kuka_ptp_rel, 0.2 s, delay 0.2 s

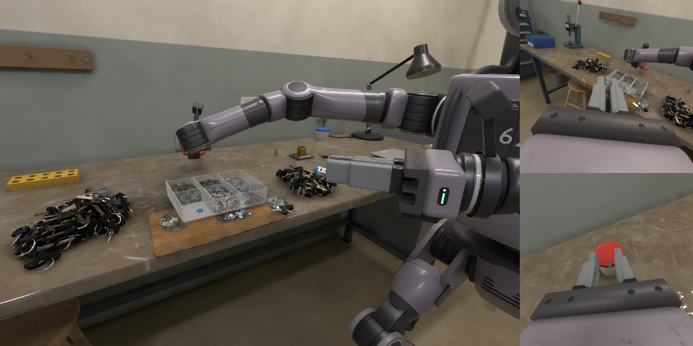R joints 96 47 -121 49 -135 98 112, 486 -670 92, -27 -90 -34, -96 29 -1, 30. L joints 65 20 -68 113 -158 36 46, 464 -110 193, 52 -85 -8, -85 -53 0, 11. Torso joints 200. Camera 713 107 303, -48 -80 -35, -86 51 3

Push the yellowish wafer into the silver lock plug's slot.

R: PTP_REL {A1 -0.46, A2 -0.18, A3 0.06, A4 -0.33, A5 0.10, A6 -0.15, A7 0.26}
R: GRIP(13.8)
L: GRIP(0.0)
